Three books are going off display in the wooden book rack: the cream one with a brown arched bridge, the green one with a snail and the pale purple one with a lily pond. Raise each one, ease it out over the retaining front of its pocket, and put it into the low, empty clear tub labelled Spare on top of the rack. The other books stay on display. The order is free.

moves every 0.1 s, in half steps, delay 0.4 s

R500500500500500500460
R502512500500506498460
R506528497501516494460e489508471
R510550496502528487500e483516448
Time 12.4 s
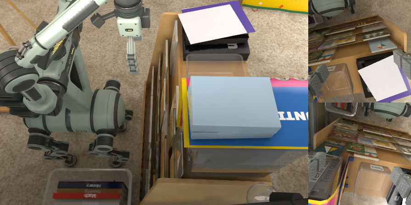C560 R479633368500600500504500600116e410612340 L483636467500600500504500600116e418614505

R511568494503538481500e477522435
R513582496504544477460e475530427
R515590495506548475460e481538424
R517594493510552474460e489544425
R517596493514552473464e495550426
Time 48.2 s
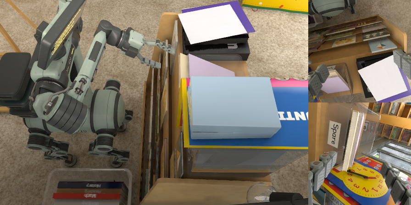C560 R500677404584554496554416498090e437634323 L483636467500600500504500600116e418614505

hold
hold
hold
hold
hold
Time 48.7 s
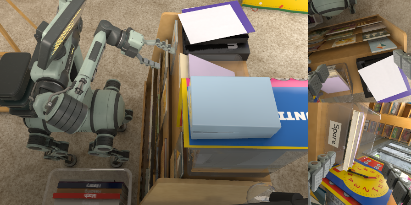C560 R500677404584554496554416498090e437634323 L483636467500600500504500600116e418614505

hold
hold
hold
hold
hold
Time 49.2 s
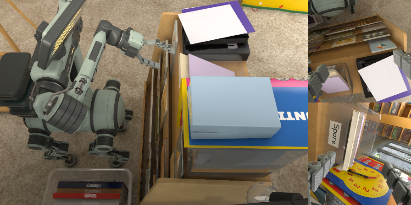C560 R500677404584554496554416498090e437634323 L483635467500600500504500600116e418614505

done
